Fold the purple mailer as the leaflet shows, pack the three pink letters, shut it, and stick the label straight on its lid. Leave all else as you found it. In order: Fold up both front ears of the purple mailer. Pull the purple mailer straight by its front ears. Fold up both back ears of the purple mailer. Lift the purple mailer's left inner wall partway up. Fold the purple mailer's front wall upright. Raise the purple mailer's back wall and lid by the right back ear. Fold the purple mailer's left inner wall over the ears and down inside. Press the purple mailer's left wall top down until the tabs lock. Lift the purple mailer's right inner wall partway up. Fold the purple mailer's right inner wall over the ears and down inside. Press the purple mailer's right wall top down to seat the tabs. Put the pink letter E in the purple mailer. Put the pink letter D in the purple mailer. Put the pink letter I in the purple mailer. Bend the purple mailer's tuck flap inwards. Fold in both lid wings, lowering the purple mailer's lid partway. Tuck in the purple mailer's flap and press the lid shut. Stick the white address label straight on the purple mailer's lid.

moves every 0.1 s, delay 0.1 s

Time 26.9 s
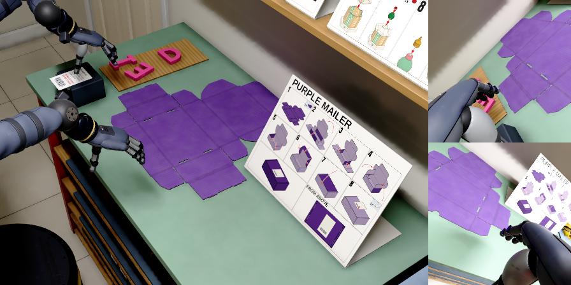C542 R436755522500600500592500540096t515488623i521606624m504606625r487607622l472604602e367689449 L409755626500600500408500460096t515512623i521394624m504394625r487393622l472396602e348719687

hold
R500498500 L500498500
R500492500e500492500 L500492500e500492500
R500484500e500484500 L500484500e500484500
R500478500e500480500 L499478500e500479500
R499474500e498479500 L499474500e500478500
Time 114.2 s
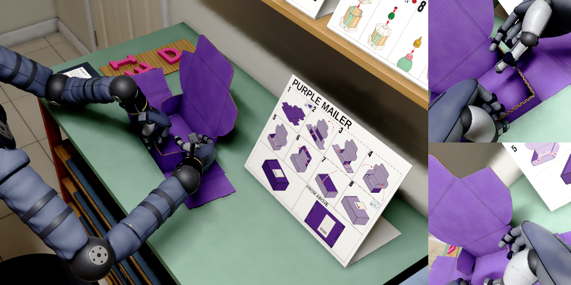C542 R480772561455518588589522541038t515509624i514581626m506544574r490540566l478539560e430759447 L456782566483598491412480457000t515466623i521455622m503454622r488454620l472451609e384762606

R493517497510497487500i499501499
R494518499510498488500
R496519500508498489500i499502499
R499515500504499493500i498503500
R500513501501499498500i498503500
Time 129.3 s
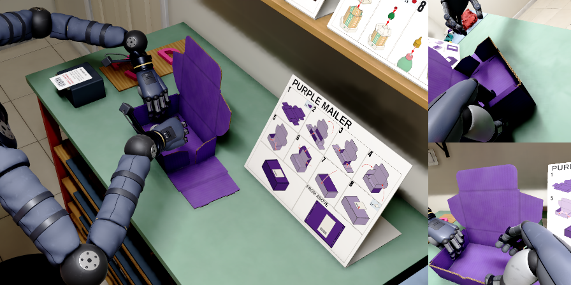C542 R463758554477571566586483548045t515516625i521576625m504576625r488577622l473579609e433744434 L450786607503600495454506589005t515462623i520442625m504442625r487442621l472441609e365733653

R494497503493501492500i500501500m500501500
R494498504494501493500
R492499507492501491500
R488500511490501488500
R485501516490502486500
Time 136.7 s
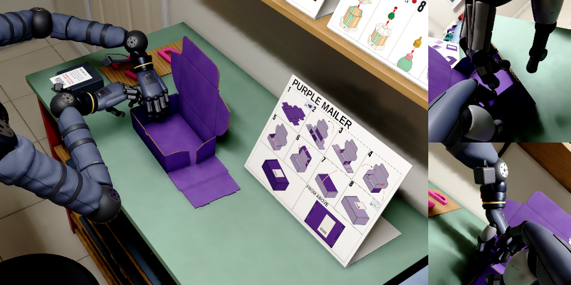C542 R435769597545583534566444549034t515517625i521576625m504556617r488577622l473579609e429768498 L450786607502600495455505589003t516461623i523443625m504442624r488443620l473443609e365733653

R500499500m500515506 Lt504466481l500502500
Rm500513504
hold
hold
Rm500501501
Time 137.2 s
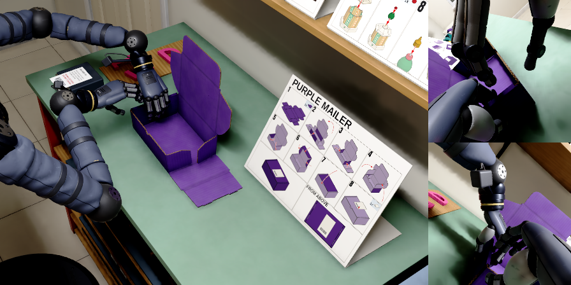C542 R435768597545583534567444549044t515517625i521576625m504576625r488577622l473579609e429768498 L450786607502600495455505589003t516461623i523443625m503443624r488443620l473444609e365733653

hold
Ll501502499
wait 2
L501500507500503500500
L502500512500505500500
L502500509500504500500
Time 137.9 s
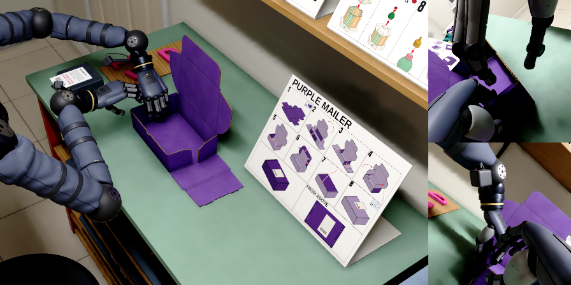C542 R435768597545583534567444549044t515517625i521576625m504576625r488577622l473579609e429768498 L450786608502600495456505590003t516461623i523443625m503443624r488444620l473444609e365733652

hold
hold
R499500499 Lt503466482i497525488
R501499497499499501500t500506500i500496500m500496500r500496500l500497500
R510496487496494503500i500490500m500495500r500495500l500490500 L500502500
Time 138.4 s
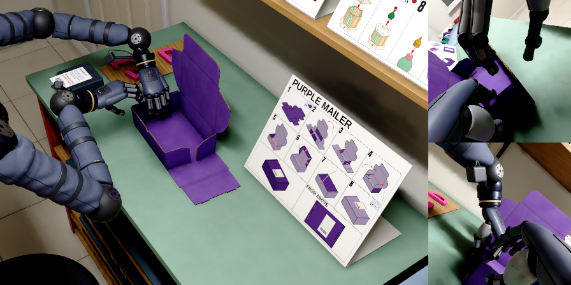C542 R435768597545583534567444549044t515517625i521576625m504576625r488577622l473579609e429768498 L450786610502600495460505591003t516461623i522442625m503443624r488444620l473444609e366733652

R519491476493488506500t500506500i500496501m500495500r500495500 L500505500
R523488470492485508500t500506500i500495500m500495500r500495500l500496500e530477459 L500507499t503467482i499526486r501505498l499500500
R524488470492485508500t500502500i500499500m500499500r500495500l500498500e529472457 L500508500
R524489471492485507500t501511497i499492498m500497499e525470457 L500509500
R524490471492485507500t500502500i500498500m500497500
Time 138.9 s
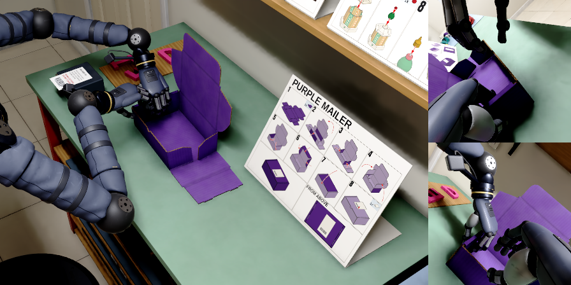C542 R444764585529591531559458569029t515525625i521568625m504569625r488569622l473570609e441759481 L450787611502600495459505591003t516461623i521442625m503443624r488444620l472445609e366733652

R526492469494485506500t500509498i500496499m500497499
R528495467496484505500t501514496i500494499m500496499
R531499463499483503500t499497500i500501500m499500500
R533502460501482501500t499491502i500504501m500501501
R534504461503483500500
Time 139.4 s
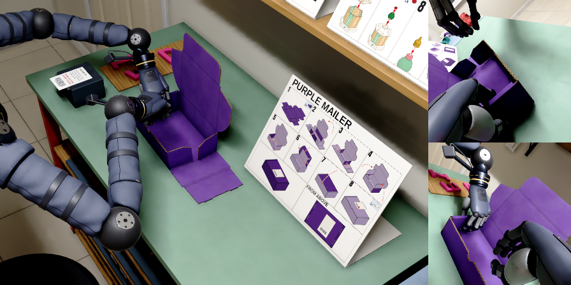C542 R459760564511595529535469588015t515534623i521563624m504565625r488567622l473569609e446738447 L450787611503600495459505591003t516461623i522442625m503443624r488445620l472445609e366733652

R533505463504484501500
R532505464504485501500
R531505466504486500500 Lt502467483m501507497r500504498l501501500
R530508466504486499500
R530512466505485500500
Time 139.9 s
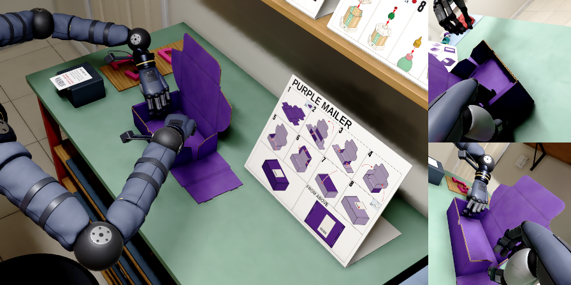C542 R475762544502593537509463592024t515527624i521566625m504566625r488567622l473569609e440729432 L450787610503600495459505591003t516461623i522443625m504443624r488445620l473445609e366733652

R530519467507486500500
R529527469509488500500
R527535470510490501500
R526540472511491501500
R521536478509493501500
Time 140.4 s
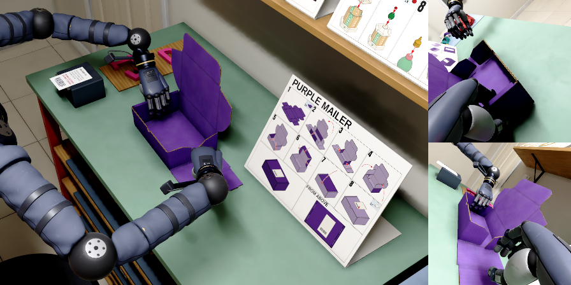C542 R490775526492585551489448585024t515527624i521566625m504566625r488567622l473569609e438741437 L450787610503600495459505591003t516461623i522443625m504443624r488445620l473445609e366733652

R511520489
R503506498500499500500 Lt501467482i498525487l500501500
hold
hold
hold
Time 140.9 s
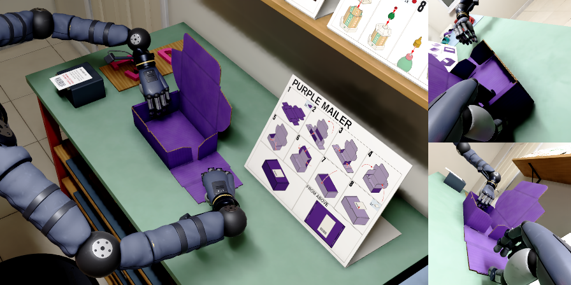C542 R494782522489582556485443581024t515527624i521566625m504566625r488567622l473569609e438744441 L450787610503600495459505591003t516461623i520443625m504443624r488445620l472445609e366733652

hold
R502502501
R502502502
hold
hold
R505505504500498500500 Lt501468483
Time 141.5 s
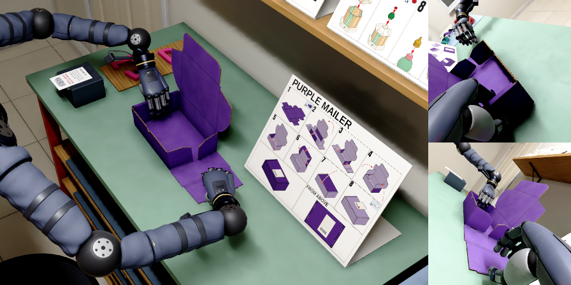C542 R494783522489582556485443581024t515527624i521566625m504566625r488567622l473569609e439744441 L450787610502600495460505591003t516461623i520443625m504443624r488445620l472445609e366733652

R508509507500497500500e510501517
R510510509500497500500e511501520
R510510509500497500500e511502522
R509511509500496500500
R509510509500497500500
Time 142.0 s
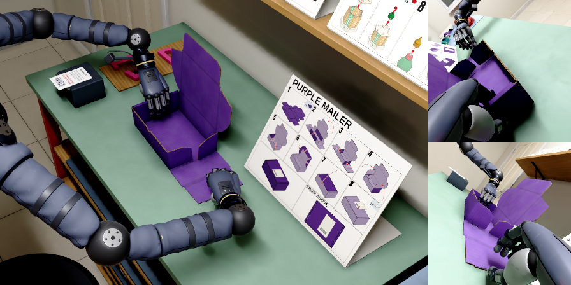C542 R498787525487582556481443580024t515527624i521566625m504566625r488567622l473569609e443745450 L450787610502600495460505591003t515461623i520443625m504443624r488445620l472445609e366733652

R504506509
R499504508499499500500
R497503508
R496503509t500496501
R496503508
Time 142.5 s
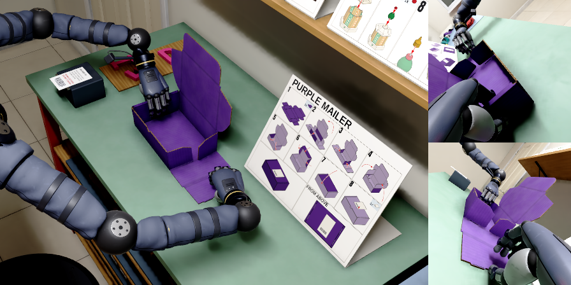C542 R499788530485582555478443579023t515528624i521566625m504566625r488567622l473569609e445745456 L450787610502600495460505591003t515461623i520443625m504443624r488445620l472445609e366733652

R496504508
R497503507 Lt500468483r501503499
R498502506t502502500
R499499505t503503500
R499495504t504505500
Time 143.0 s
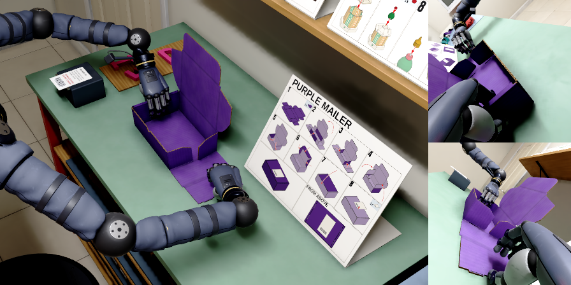C542 R498787531485583554478444580029t513522625i521566625m504566625r488567622l473569609e445745455 L450787610502600496459505591003t515461623i520443625m504443624r488444620l472445609e366733652

R500492502t504507499
R500490502t504510499
R499489503t504510498
R498490504t504511498
R497491506t505512498
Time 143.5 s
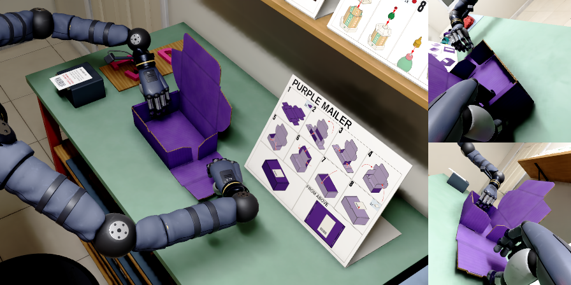C542 R498783531485582555478443579029t513522625i521566625m504566625r488567622l473569609e445744453 L450787610502600495459505591003t515461623i520443625m504443624r488444620l472445609e366733652

R496491508t505512498
R495491510501500501500t505513498
R495491511e500497496
R494492512t506513497
R494495512t505513497
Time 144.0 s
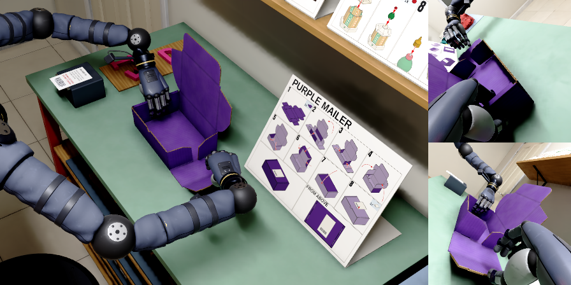C542 R496776533486583555478444580026t514525625i521566625m504566625r488567622l473569609e445742450 L450787610502600496459505591003t515461623i520443625m504443624r488444620l472445609e366733652

R495499510t505512497
hold
Rt503503500
Rt503498501
Rt502495502
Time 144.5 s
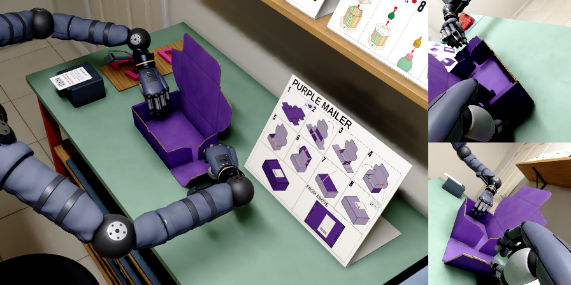C542 R495774536485582555478443579013t517538621i521566625m504566625r488567622l473569609e445742451 L450787610502600495459505591003t515461623i520443625m504443624r488444620l472445609e366733652

Rt501493503 Lm501506497l500502499
Rt501491503
Rt501491503
Rt501491502
hold
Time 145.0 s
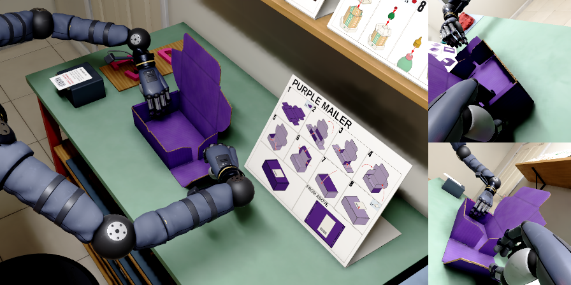C542 R495774535485582555478443579021t516531624i521566625m504566625r488567622l473569609e445742450 L450787610502600496459505591003t515461623i520443625m505443624r488444620l472446609e366733652

R502512496t502497501
R510519485t503501500
R512525481t504503500
R510527485t500504499
R505525493
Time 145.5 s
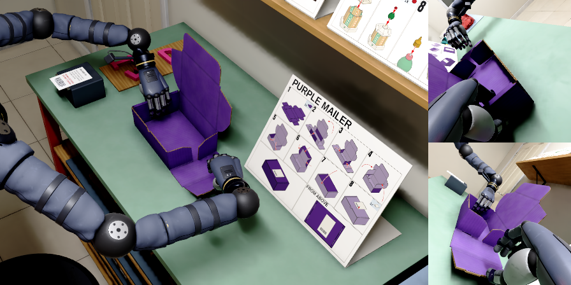C542 R499782529485582555478443579027t517524625i521566625m504566625r488567622l473569609e445744454 L450787610502600495459505591003t515461623i520443625m505443624r488444620l472446609e366733652

R501519500t498502499
R497512506
R495505511
R495502512501500500500
R497500508503500501500 Lm500506498l502501499
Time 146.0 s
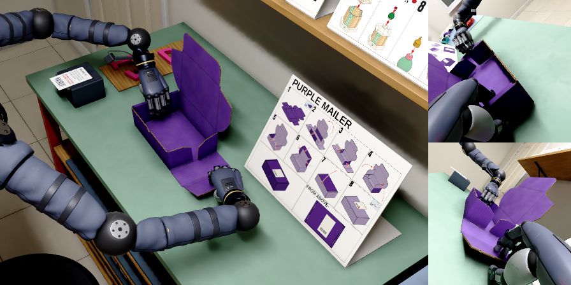C542 R498788530485582555478443579022t515529624i521566625m504566625r488567622l473569609e445746456 L450787610502600495459505591003t515461623i520443625m505443624r488444620l472446609e366733652

R499500504504500502500t500497501
R500499502504500502500
R500500502503500501500t500498501
hold
Rt499500500
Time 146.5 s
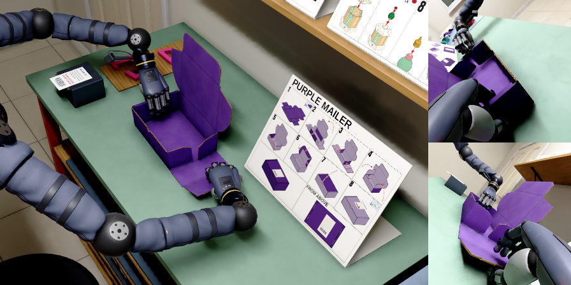C542 R497788533483578561480437575024t515527625i521566625m504566625r488567622l473569609e444748457 L450787610502600495459505591003t515461623i520443625m504443624r488444620l473446608e366733652

R501501500t500500499
Rt500502500m500499500r500499500l500499500
Rt500505500i500495500m500495500r500495500l500495500
R502500501l500495500
Rt500505500i500495500m500495500r500495500l500494500
R501500501t500505500i500495500m500495500r500495500l500494500
Rt500505500i500495500m500495500r500495500l500494500
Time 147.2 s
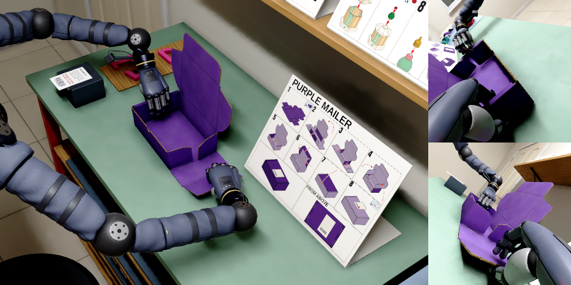C542 R497788533483578561480437575015t515532625i521561625m504561625r488562622l473563609e444748457 L450787610502600495459505591003t515461623i520443625m504443624r488444620l473446608e366733652

Rt500499500i500495500m500495500r500495500l500494500
Rt500498500i500495500m500495500r500495500l500494500
Ri500495500m500499500r500495500
Rt500503499i500498499m500499499r500494500l500496500
Rt502520493i499492496m500495497r500497499
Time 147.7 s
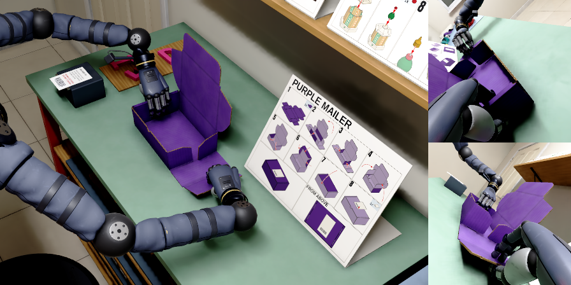C542 R497787533483578561480437575007t515532625i521554626m504555626r488555622l472554610e444748457 L450787610502600495459505591003t515461623i520443625m504443624r488444620l473446608e366733652

Rt504535484i499485492m500491495r501494497 Li499526487r500503499l500501500
Rt506541478i499482490m500489494r501491496
Rt506537480m501488494e501497498
R502502500r502490496
R502501501m501487493l501499499 Li498525487l500502499
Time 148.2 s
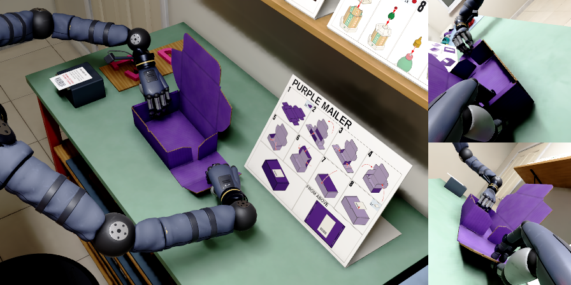C542 R496787533484577562479436574000t514538623i520551624m505555625r487555623l472552610e444747456 L450787610503600495459505591003t515461623i521443625m504443624r488444620l472445608e366733652

R501500501r502489495
R499491505
R497478509
R493469515496501499500
R490468520491501496500i500485493m502491495r501491496l500496499
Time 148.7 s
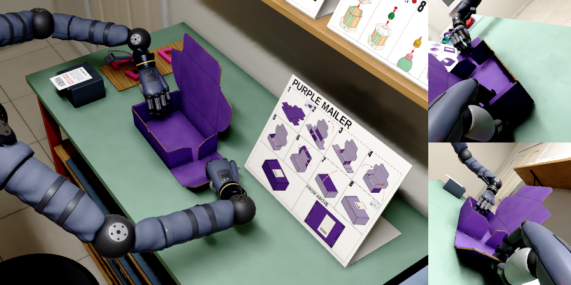C542 R495781535484578561478437575000t514538623i520549623m503553624r487554622l473553609e444746454 L450787610502600495459505591003t515461623i521443625m504443624r488445620l472446608e366733652

R487471525487501494500t507537479i500487493e507478488
R486474528485501493500
R484479530484501492500t508538479m500493496 Ll501502500
R484483531484501492500i500488494l499493498
R483488532485501492500
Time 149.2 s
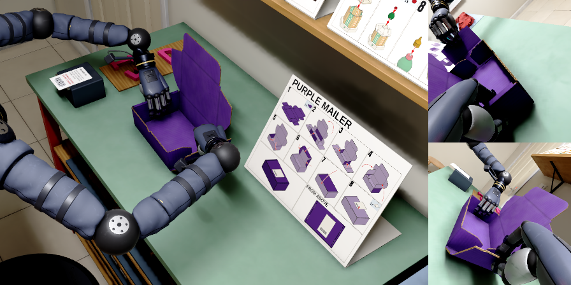C542 R488765546498593537470464588000t513537623i519548623m505551623r487554622l473556610e450732450 L450787610502600496459505591003t515461623i521443625m504443624r488445620l472446608e366733652

R483494533485502492500l499494498
R483499532484502493500t508538479i497490494r502491496
R483502532484501493500
R488503524488502494500e510487524
R495504512m500494497
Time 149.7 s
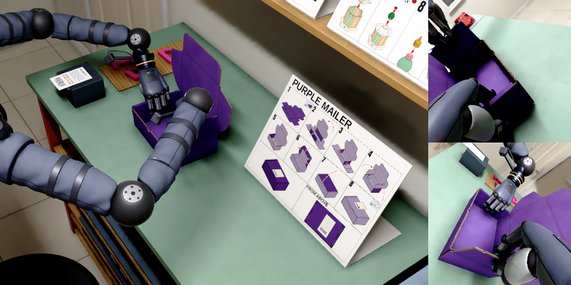C542 R480760561514599509466496594000t513537623i522547622m505551623r487554622l472555610e457724463 L450787610503600495459505591003t515461623i521443625m504443624r488445620l472446609e366733652

R500504504499502501500t509538479i498490495
R501504502l500492498
hold
Rt508537480l500494498
R503505497505501504500t504519493i497496498m500497499r501496498l500497499
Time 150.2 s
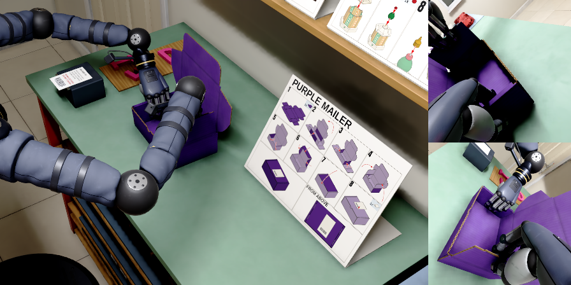C542 R480760562516599506467500594000t514536623i525546622m505551624r487554623l473556611e457723464 L450787610503600496459505591003t515461623i521443625m504443624r488445620l472446609e366733652

R509505488511501508500t500499500i499500500m500501500r500501500l499500500
R513506481515502510500t500498500i500502500m500502500r500502500l499502500
R515507478516502510500t500498500i501503500m500503500r500503500l499505500
R515506479516501510500t501498500i502504500m500504500r500504500l500503500
R514505480515501510500t501493500i502511501m500510500r500511499l500508499 Lt500468484l502502499
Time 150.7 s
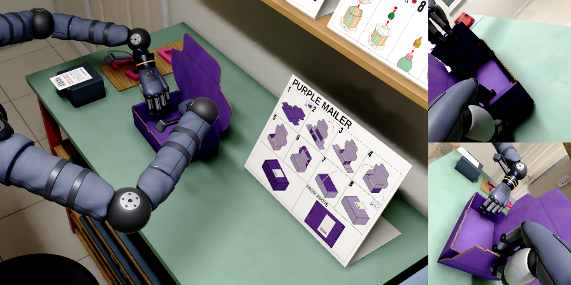C542 R484761555503596528469474592003t513533624i525549623m505554624r487557623l473560611e451731453 L450787610503600496459505591003t515461623i521443625m504443624r488445620l472446609e366733652

R515503478515501510500t501487500i500517502m500515501l500512499
R516500474516500509500t501490500i497516502r500509499l500509499
R519497470516500509500t501496501r500506500l499506499e491509490
R521495467515500509500i497505501m499503501
R517495474511500507500t500502500m499501500
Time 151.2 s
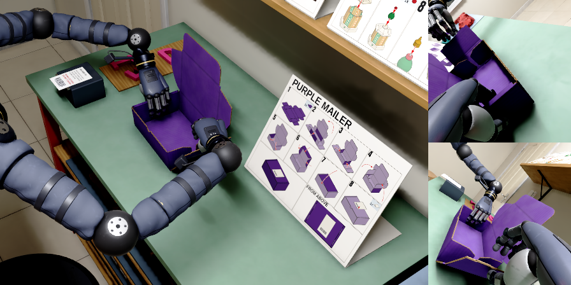C542 R492760541487582555477444579032t515521624i523568625m505569625r487570622l473572609e446737447 L450787610503600495459505591003t515461623i521443625m504443624r488445620l473446608e366733652

R508499489i498501500
Rt500501500
hold
hold
R504506491503500501500
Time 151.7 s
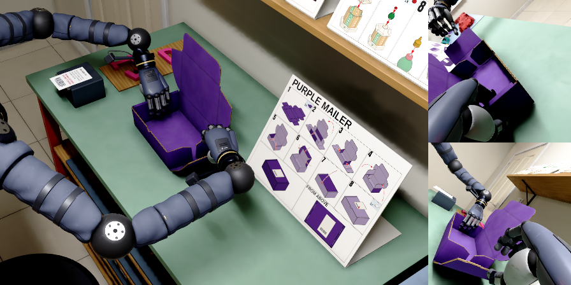C542 R495759536484578561480437575032t515523624i521570625m504570625r487571622l473573609e446738447 L450787610503600495459505591003t515461623i521443625m504443624r488445620l473446608e366733652

R509513476508501503500
R511522472509500503500
R509530480508498502500
R502531498506496502500
R493528515503495502500
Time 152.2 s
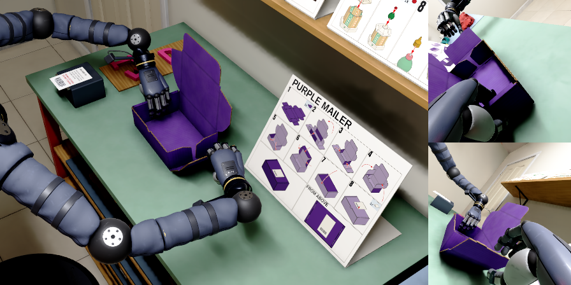C542 R498768526480568570481427566032t515523625i521570625m504570625r487571622l473573609e444744452 L450787610502600496459505591003t515461623i521443625m504443624r488445620l473446608e366733652

R492519518e502506512
hold
hold
R501501500
R501501501t500499500i500501500m500501500r500501500l500501500
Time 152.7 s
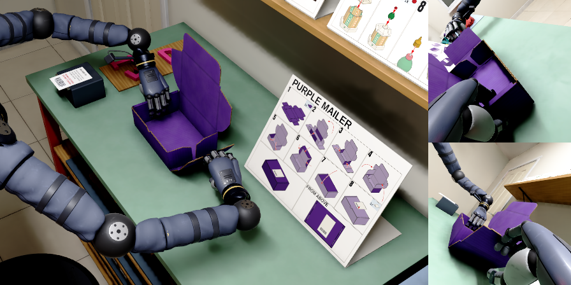C542 R495774531477567571480426564032t515523625i521570625m504570625r487571622l473573609e444746455 L450787610503600495459505591003t515461623i521443625m504443624r488445620l473446608e366733652

R496503510501499500500t500497500i500503500m500503500r500503500l500503500
R490507525503498501500
R485509534504497502500e496517520
R484509536504497502500
R485504533504496501500m500501500 Lt500468483l500502499
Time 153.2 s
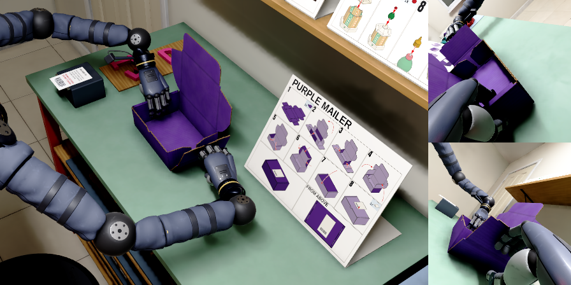C542 R491777540474564573479423560037t515520625i521573625m504572625r487574622l473576609e443750459 L450787610502600495459505591003t516461623i521443625m504443624r488445620l473446608e366733652

R486496529503495501500
R488490525501494500500
R489488523499494500500
R489489521495496498500i500502501
R490493519489498495500i501504501
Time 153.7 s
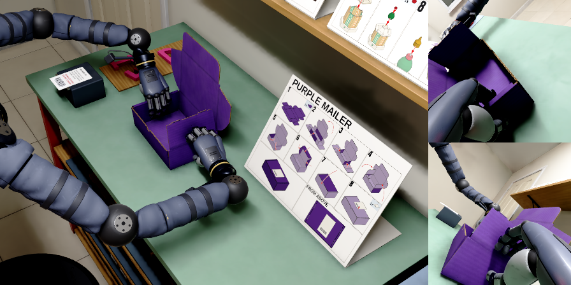C542 R483774555466561572474421555036t515520625i521570624m504573625r487574622l473576609e444753468 L450787610502600495459505591003t515461623i521443625m504443624r488445620l472446608e366733652

R492499515485499493500i501509502
R497502509484500492500i501508502e509484492
R500504504484500492500i500506501
R500504503484500492500
R499505505484501492500
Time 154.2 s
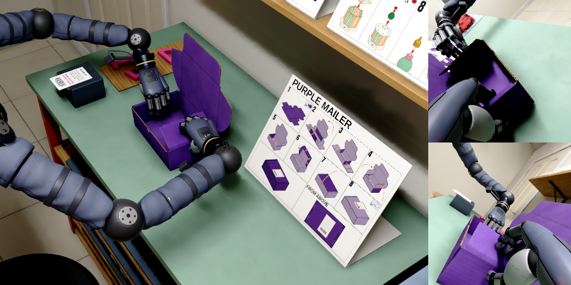C542 R480772560474581553464441572039t515520625i521575626m504574625r487574622l473576609e448746466 L450787610503600495459505591003t515461623i521443625m504443624r488445620l472446608e366733652

R498506506484500492500i500498500
R498507507483500492500i500497500m500499501
R498507507483500493500
R498509506484500493500
R498510505484500492500i500499499
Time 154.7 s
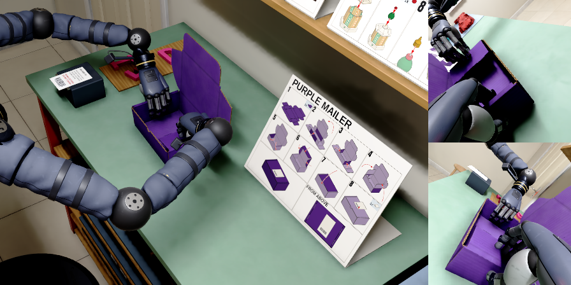C542 R479775562487596526458471586038t515520625i521574626m504573625r487574622l473576609e453738468 L450787610503600495459505591003t515461623i521443625m504443624r488445620l472446608e366733652

R499508504488500494500m501501501e506488508
hold
hold
R502502500500500500500
Rt500501500m500499500r500499500l500499500
